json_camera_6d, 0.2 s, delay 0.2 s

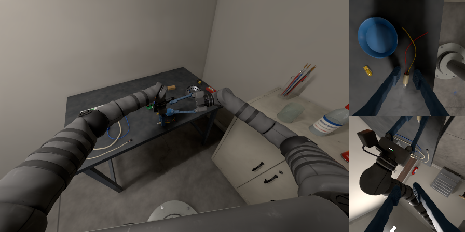R -5 -45 593, -98 18 9, 19 98 0, 31. L -83 39 800, 0 68 73, 34 69 -64, 30. Camera 626, 0 -68 -73
{"right": {"position": [-0.005, -0.045, 0.593], "rotation": [0.088, -0.021, 0.996, 0.185, 0.983, 0.004], "gripper": 0.031}, "left": {"position": [-0.083, 0.039, 0.800], "rotation": [0.939, -0.249, 0.237, 0.344, 0.686, -0.641], "gripper": 0.030}}

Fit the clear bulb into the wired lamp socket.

{"right": {"position": [-0.005, -0.045, 0.593], "rotation": [0.088, -0.021, 0.996, 0.185, 0.983, 0.004], "gripper": 0.031}, "left": {"position": [-0.083, -0.005, 0.754], "rotation": [0.939, -0.249, 0.237, 0.344, 0.685, -0.642], "gripper": 0.030}}
